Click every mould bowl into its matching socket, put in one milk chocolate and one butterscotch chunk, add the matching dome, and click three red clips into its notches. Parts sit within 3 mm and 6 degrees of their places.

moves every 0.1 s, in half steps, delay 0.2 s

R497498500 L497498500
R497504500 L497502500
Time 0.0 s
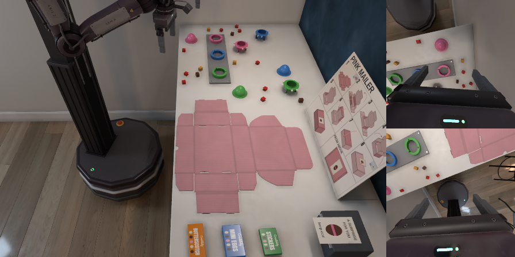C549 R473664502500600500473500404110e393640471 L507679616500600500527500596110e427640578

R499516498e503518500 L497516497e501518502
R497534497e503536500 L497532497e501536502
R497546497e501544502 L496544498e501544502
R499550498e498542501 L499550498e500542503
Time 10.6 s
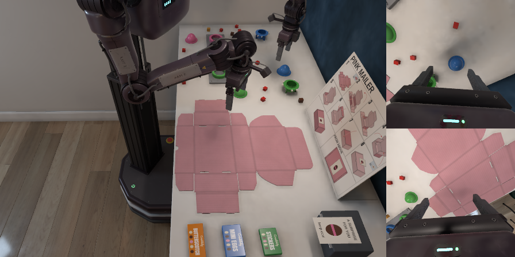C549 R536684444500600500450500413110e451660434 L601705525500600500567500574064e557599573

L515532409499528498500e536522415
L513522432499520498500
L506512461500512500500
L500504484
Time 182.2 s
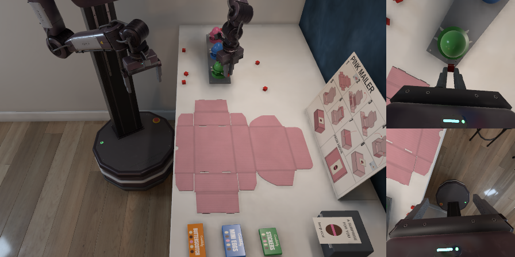C549 R452684462500600500413500450110e374659496 L536715517500600500586500551015e527612582

L486498517
L485498520500500500500
L485498523
L485498520
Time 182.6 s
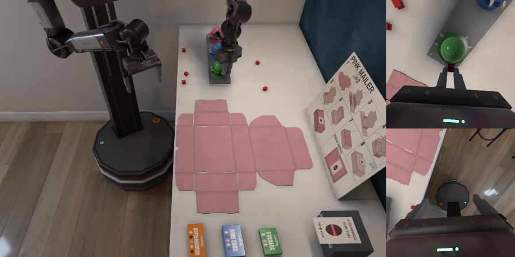C549 R452684462500600500413500450110e374659496 L534715520500600500586500551015e527609584

L485498523
L482500525
L482500525
hold
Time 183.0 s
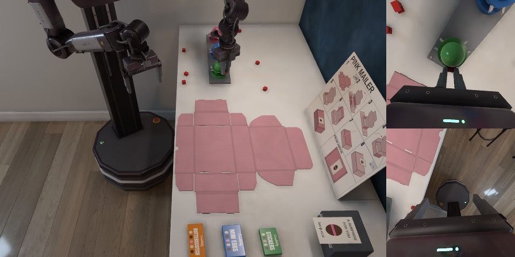C549 R453684461500600500413500450110e374659496 L534715521501600498586500551015e528606587

L484500524
L487500516
L494500508
L497500503
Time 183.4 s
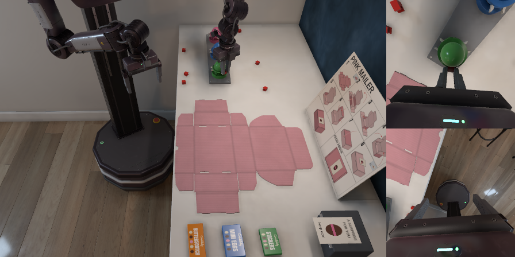C549 R452684462500600500413500450110e373659496 L534715521501600498586500551015e528606587

L500500497
L500500497
hold
hold
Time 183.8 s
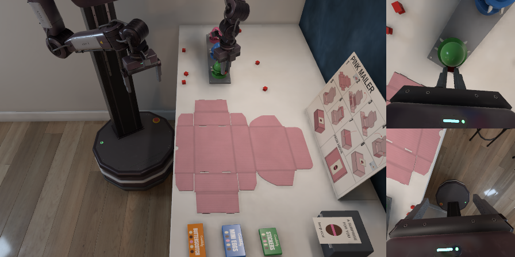C549 R452684462500600500413500450110e374659496 L534715521500600500586500551015e527609585

L500498497500500500510
L500498497500500500508
hold
hold
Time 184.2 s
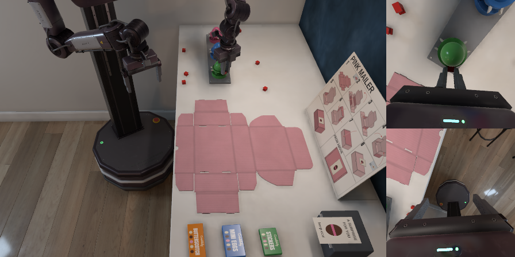C549 R452684462500600500413500450110e374659496 L534715520500600501586500551024e527609585

hold
hold
L497492503
L498482501
